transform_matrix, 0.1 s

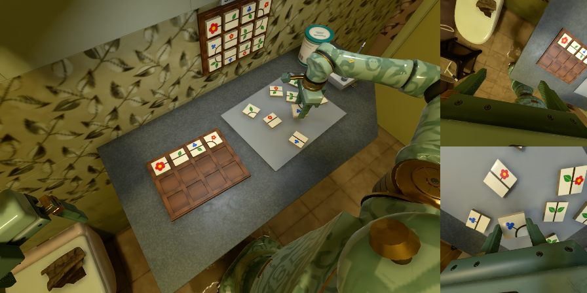R 364 -484 74, 0 -1 -100, 69 -72 1, 51. L 464 238 320, 0 0 -100, 0 -100 0, 110. Base. Camera 244 69 682, 33 -35 -88, -74 -67 -1
right matrix: 0.721 0.693 0.001 0.364 0.693 -0.721 -0.008 -0.484 -0.005 0.006 -1.000 0.074; gripper: 0.051
left matrix: 1.000 0.000 -0.001 0.464 0.000 -1.000 0.001 0.238 -0.001 -0.001 -1.000 0.320; gripper: 0.110
base: 0.000 0.000 0.000

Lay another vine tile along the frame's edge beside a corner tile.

right matrix: 0.784 0.621 0.000 0.379 0.621 -0.784 -0.008 -0.439 -0.005 0.006 -1.000 0.077; gripper: 0.048
left matrix: 1.000 0.000 -0.001 0.464 0.000 -1.000 0.000 0.238 -0.001 0.000 -1.000 0.320
